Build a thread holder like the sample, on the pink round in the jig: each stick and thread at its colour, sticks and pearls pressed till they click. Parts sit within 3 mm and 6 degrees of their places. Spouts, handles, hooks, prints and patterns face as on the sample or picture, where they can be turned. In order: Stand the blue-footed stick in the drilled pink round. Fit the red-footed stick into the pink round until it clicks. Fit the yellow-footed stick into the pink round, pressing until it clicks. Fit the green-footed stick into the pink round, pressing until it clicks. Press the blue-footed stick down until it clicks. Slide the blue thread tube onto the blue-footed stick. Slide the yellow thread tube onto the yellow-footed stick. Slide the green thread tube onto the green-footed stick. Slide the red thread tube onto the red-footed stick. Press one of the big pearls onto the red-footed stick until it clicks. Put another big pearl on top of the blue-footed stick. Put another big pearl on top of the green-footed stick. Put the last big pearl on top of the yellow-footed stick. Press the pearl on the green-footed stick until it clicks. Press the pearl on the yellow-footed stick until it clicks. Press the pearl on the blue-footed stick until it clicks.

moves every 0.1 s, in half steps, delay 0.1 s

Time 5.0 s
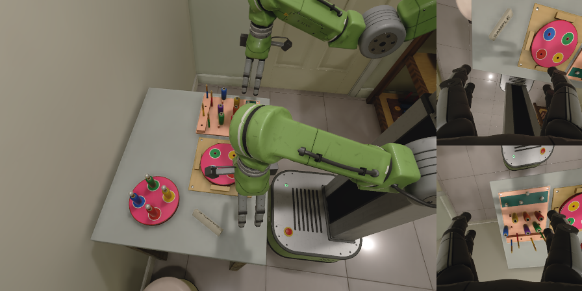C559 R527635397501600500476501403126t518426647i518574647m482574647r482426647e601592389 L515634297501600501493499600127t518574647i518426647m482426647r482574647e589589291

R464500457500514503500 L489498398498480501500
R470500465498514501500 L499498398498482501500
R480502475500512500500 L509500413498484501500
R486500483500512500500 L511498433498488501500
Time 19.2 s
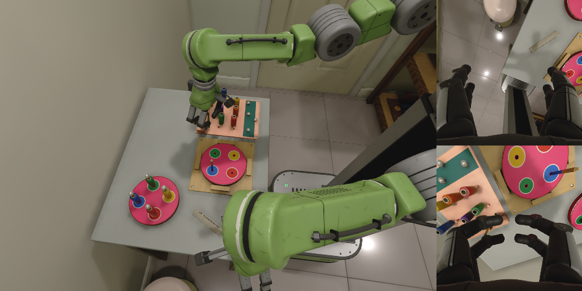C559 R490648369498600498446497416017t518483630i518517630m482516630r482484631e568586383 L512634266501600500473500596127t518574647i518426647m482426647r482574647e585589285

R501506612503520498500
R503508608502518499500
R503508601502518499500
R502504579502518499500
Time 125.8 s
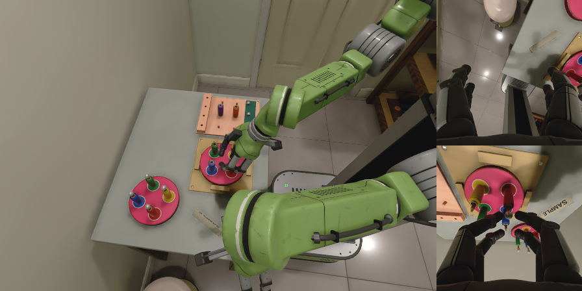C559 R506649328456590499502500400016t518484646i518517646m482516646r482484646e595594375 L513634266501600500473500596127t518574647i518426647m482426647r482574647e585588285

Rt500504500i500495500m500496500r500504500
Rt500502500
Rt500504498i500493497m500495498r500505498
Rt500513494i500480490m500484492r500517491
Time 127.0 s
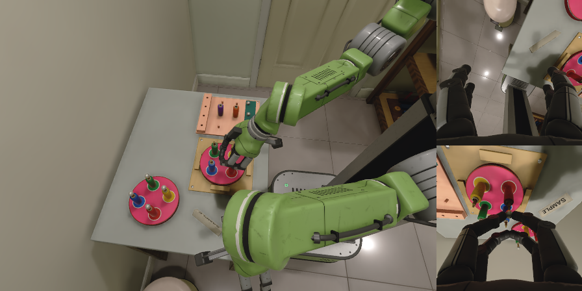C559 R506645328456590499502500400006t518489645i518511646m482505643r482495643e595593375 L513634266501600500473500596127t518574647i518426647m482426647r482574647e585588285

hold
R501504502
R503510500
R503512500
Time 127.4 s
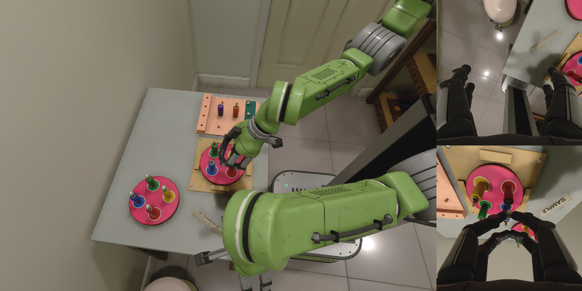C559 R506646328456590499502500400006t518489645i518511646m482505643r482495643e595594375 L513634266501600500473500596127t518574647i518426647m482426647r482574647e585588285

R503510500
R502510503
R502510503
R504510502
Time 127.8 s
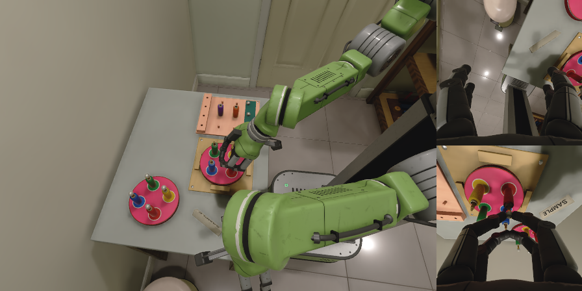C559 R506649328456590499502500400006t518489645i518511646m482505643r482495643e595594375 L513634266501600500473500596127t518574647i518426647m482426647r482574647e585588285

R505514504
hold
hold
hold
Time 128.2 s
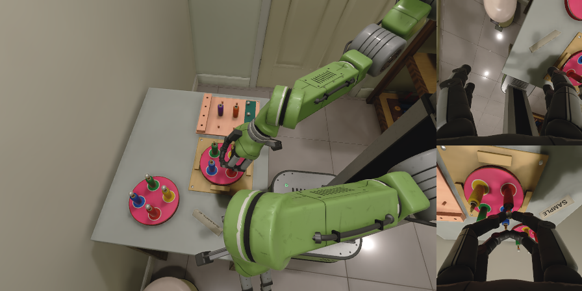C559 R506649328456590499502499400006t518489645i518511646m482505643r482495643e595594375 L513634266501600500473500596127t518574647i518426647m482426647r482574647e585588285

R504510502
R504506502
R504502502
R504498502
R502494503
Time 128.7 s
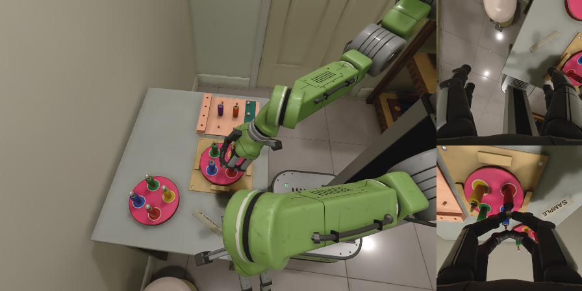C559 R506649328456590499502500400006t518489645i518511646m482505643r482495643e595594375 L513634266501600500473500596127t518574647i518426647m482426647r482574647e585588285

R502492503
R501492502
Rt501521489i499469482m500477486r500524486
hold
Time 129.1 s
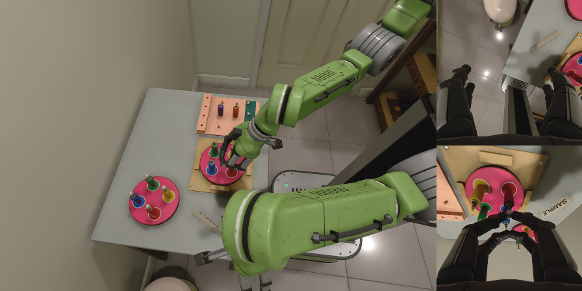C559 R506648328456590499502500400006t518489645i518511646m482505643r482495643e595594375 L513634266501600500473500596127t518574647i518426647m482426647r482574647e585588285

hold
R501492502
R501486502
R503484500
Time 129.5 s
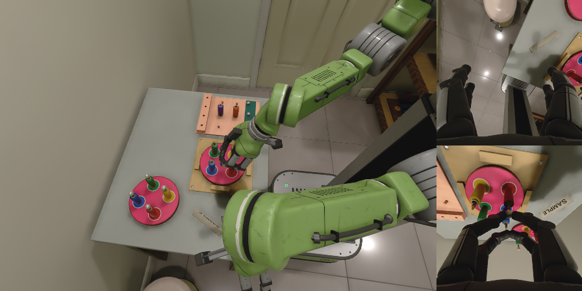C559 R506647328456590499502500400006t519489645i518511646m482505643r482496643e595594375 L513634266501600500473500596127t518574647i518426647m482426647r482574647e585588285

R503486500
R501500502
R501514502
R501518502
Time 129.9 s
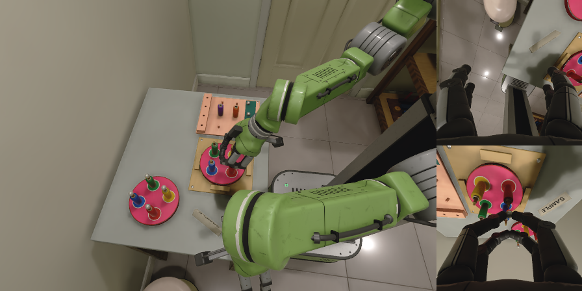C559 R506645328456590499502500400006t519489645i518511646m482505643r482496643e595593375 L513634266501600500473500596127t518574647i518426647m482426647r482574647e585588285

R503514500
R504514502
R505516504
R505518504
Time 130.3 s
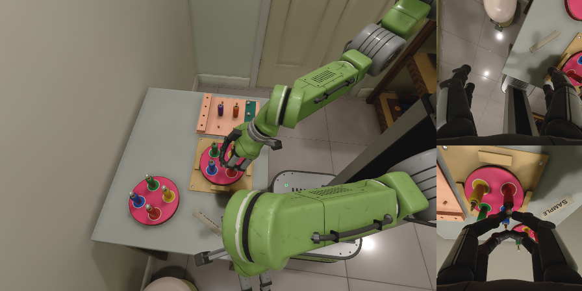C559 R506649328456590499502500400006t519489645i518511646m482505643r482496643e595594375 L513634266501600500473500596127t518574647i518426647m482426647r482574647e585588285

R505524504
R505524504
hold
hold
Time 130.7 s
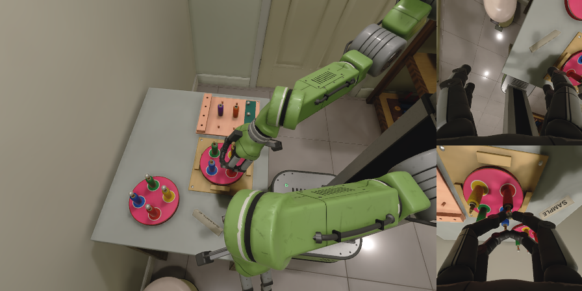C559 R506649328456590498502499400006t519489645i518511646m482505643r482496643e595595375 L513633266501600500473500596127t518574647i518426647m482426647r482574647e585588285

hold
R503514505
R503508505
R502502503
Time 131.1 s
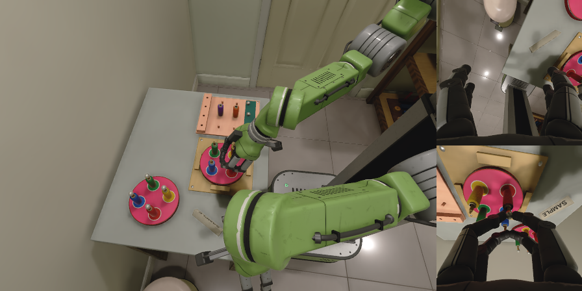C559 R506649328456590499502499400006t519489645i518511646m482505643r482496643e595595375 L513634266501600500473500596127t518574647i518426647m482426647r482574647e585588285

R502496503
R500492503
R500490503
R501490502
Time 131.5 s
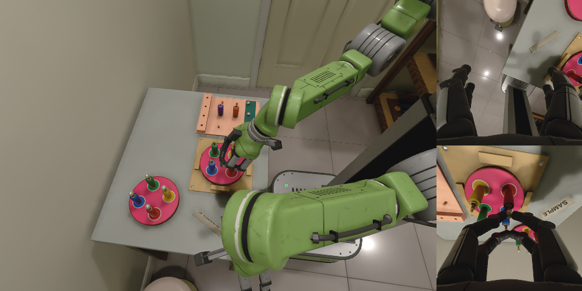C559 R506649328457590499502500400006t519489645i518511646m482505643r482496643e595594375 L512634266501600500473500596127t518574647i518426647m482426647r482574647e585588285

hold
hold
hold
R503502500500502500500t499516492i500476487m500482490r500518490
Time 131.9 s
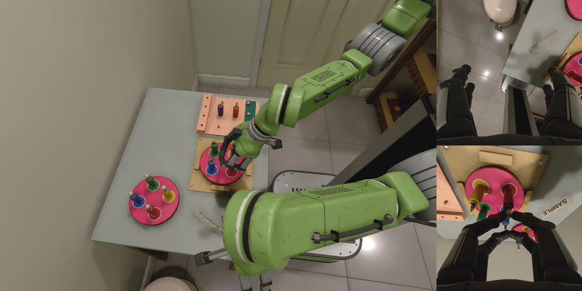C559 R506648328456590499502500400006t519489645i518511646m482505643r482496643e595594375 L513634266501600500473500596127t518574647i518426647m482426647r482574647e585588285

R504504499t500505498i500491497m500494497r500506497
Rt500499500i500501500m500501500r500499500
Rm500501500r500499500
Rt500499500i500501500m500501500r500499500
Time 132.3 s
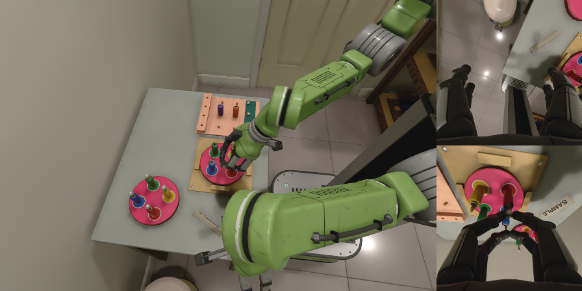C559 R506649328456590500501500400010t519487646i518513647m482507644r482494644e595594375 L512634266501600500473500596127t518574647i518426647m482426647r482574647e585588285

R502496503t500498500i500501500m500501500r500498500
R503476508t500494500i500505500m500506501r500493501
R508458519500498500500i500506500m500509502r500490502
R525466549500496500500t500496500m500509502r500490502
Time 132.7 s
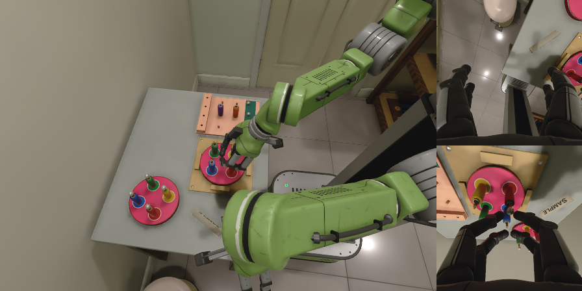C559 R507644329456590499502500400019t519482646i518517647m482512645r482488645e596593376 L512634266501600500473500596127t518574647i518426647m482426647r482574647e585588285

R538490581500496500500t500498501m500507502r500493502
R544514596500494500500r500495501
R545530598500494500500i500501500m500503501
R544536596502494499500
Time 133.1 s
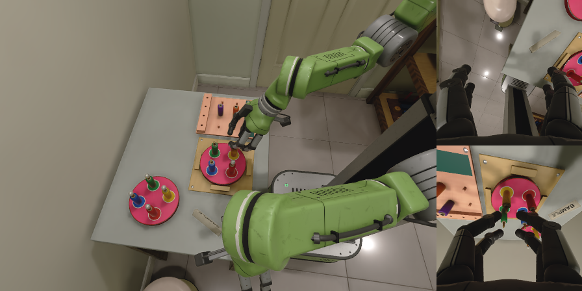C559 R514644345456590497506500400023t519480647i518520647m482519646r482481646e606594384 L513634266501600500473500596127t518574647i518426647m482426647r482574647e585588285

R542538593503494500500
R543540592501492502500
R543540592500492500500
R541542589502494499500
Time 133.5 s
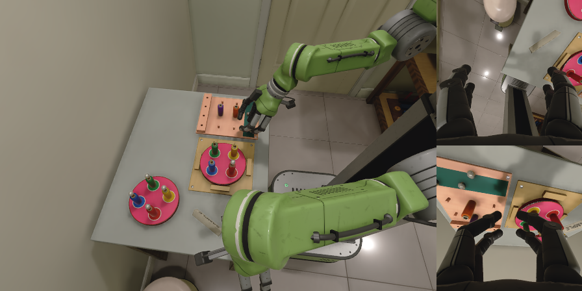C559 R523653365457590495511500401024t519480647i518520647m482520647r482480646e622596391 L512634266501600500473500596127t518574647i518426647m482426647r482574647e585588285

R538542581503494500500
R530540560501494502500
R518532536
R509520516500498500500
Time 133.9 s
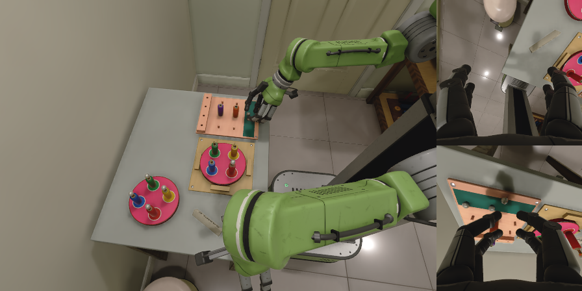C559 R530661380457590493516500401024t519480647i518520647m482520647r482480646e633596390 L513634266501600500473500596127t518574647i518426647m482426647r482574647e585588285

hold
R501500502
hold
R503502500
R503512500
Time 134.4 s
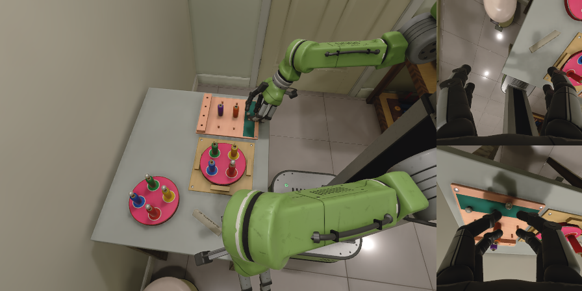C559 R530663381457590493516500401024t519480647i518520647m482520647r482480646e633596389 L513634266501600500473500596127t518574647i518426647m482426647r482574647e585588285

R500522500503498500500
R498526501
R500524500500500500500
R501514502
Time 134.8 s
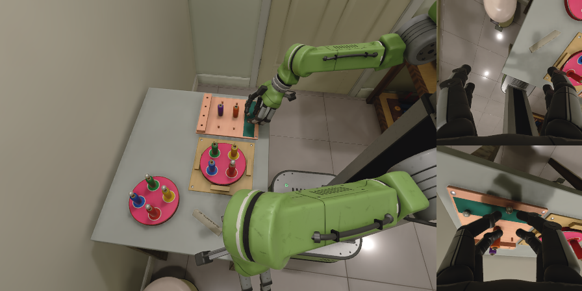C559 R530667381457590493517501401024t519480647i518520647m482520647r482480646e633597389 L513634266501600500473500596127t518574647i518426647m482426647r482574647e585588285

hold
R503502500t499499500
hold
Rt500503500i500497500m500497500r500503500
R502500499t500506500i500495500m500495500r500505500
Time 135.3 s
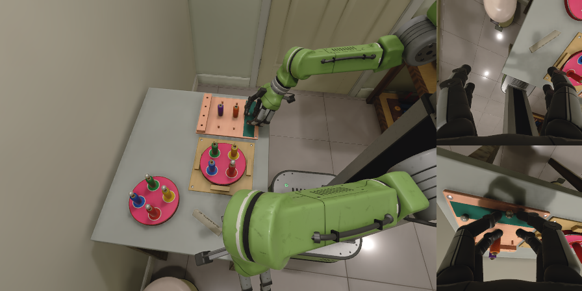C559 R530669381457590493517501401024t518480647i518520646m482520647r482480646e632598389 L513634266501600500473500596127t518574647i518426647m482426647r482574647e585588285

Rm500495500
R503500500t500506500i500495500m500495500r500505500
R503500500t500505500i500495500m500495500r500505500
Ri500495500m500495500r500505500
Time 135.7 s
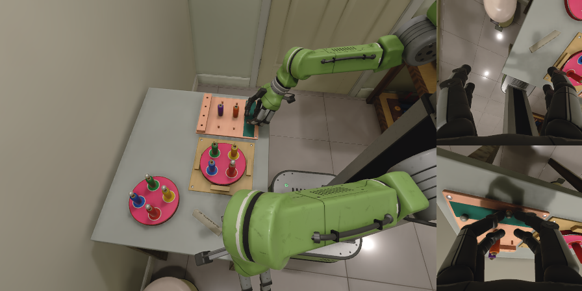C559 R530669381457590493517501401014t518486647i518516647m482515647r482485647e632598389 L513634266501600500473500596127t518574647i518426647m482426647r482574647e585588285

Rt500501500i500499500m500499500r500501500
Rt500509496i500487495m500488495r500511495
Rt500517491i500477488m500479488r500521489
Rt500516492i500478489m500481490r500519490
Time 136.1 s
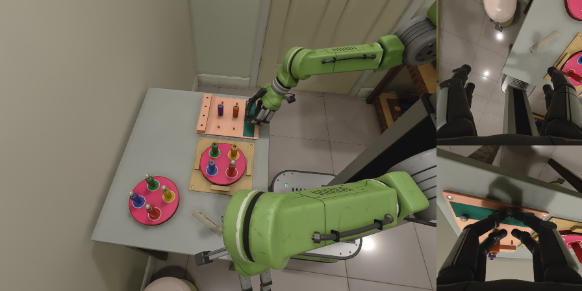C559 R530669381457590493517501401009t518488647i518514647m482510646r482490646e632598389 L513634266501600500473500596127t518574647i518426647m482426647r482574647e585588285

R500494500t500508497i500489496m500495498r500505498
R500474500t500506498i500491497m500497499r500503499
R498448497
R491422487i500491496
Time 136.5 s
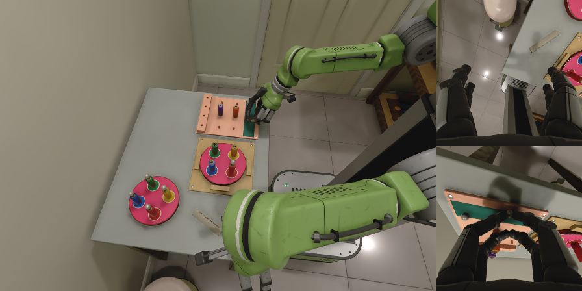C559 R530665381457590493517501401007t518489647i518513646m482506644r482493644e633597389 L513634266501600500473500596127t518574647i518426647m482426647r482574647e585588285

R480410472t500507497
R465418451t500508496i500489495m500495497r500505497
R451436434t500509496i500487495m500493497r500507497
R442460421t500508497i500490496m500495498r500505498
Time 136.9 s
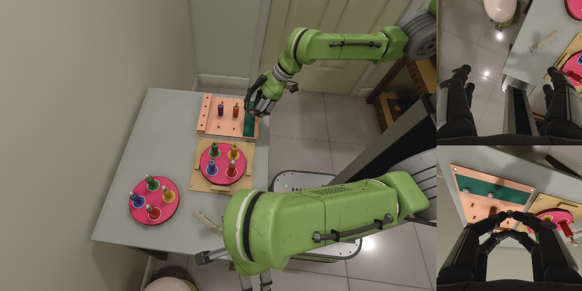C559 R526650375457590493516501401007t518489646i518513646m482506644r482493644e629594390 L513634266501600500473500596127t518574647i518426647m482426647r482574647e585588285

R436478418t500506498i500492497m500497499r500503499
R436490413t500507497i500490496m500496498r500504498
R436492413t500508496i500488495m500494497r500506497
R436494413t500510496i500487495m500492497r500507497
